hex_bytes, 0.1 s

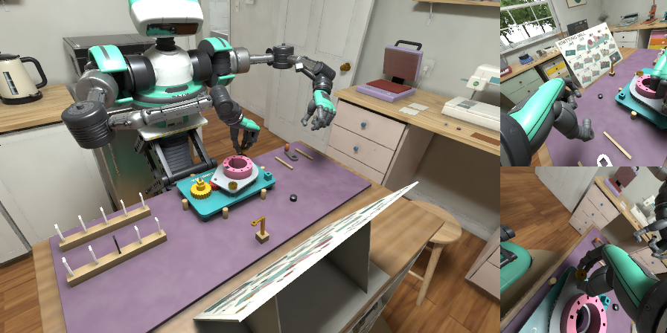R -9 447 751, -1 100 0, 66 1 75, 18, tips 14 31 124, 24 63 125, 6 64 125, -10 43 56, -22 42 51. L 205 380 771, -37 88 -30, -22 23 95, 30, tips 15 -16 107, 16 -78 108, 6 -43 74, -10 -40 66, -21 -39 60. Base. Camera 558, 2 57 82, 100 -4 0

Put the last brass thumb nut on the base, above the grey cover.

80E7FD80D8007FD81DF87800800800800800800800800800800800800800800800800800800800800800B03800800800800800800800800800800800800800800800800800800
